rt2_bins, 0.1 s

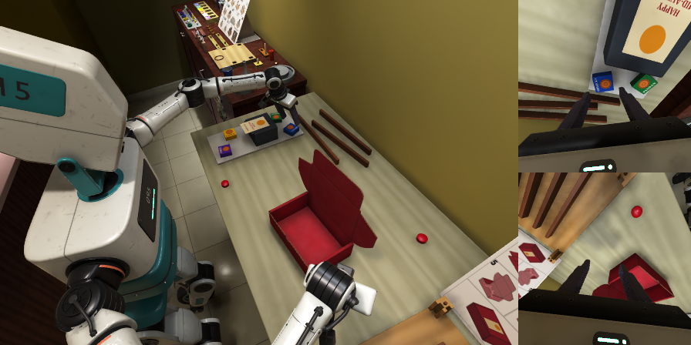R 562 -272 171, 32 23 -92, -75 66 -10, 70. L 648 512 84, 29 19 -94, -54 84 0, 69. Base. Camera 382 -484 874, 6 67 -74, 97 -21 -11

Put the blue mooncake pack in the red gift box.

0 128 128 128 128 128 128 116 128 128 121 128 128 129 117 128 128 128
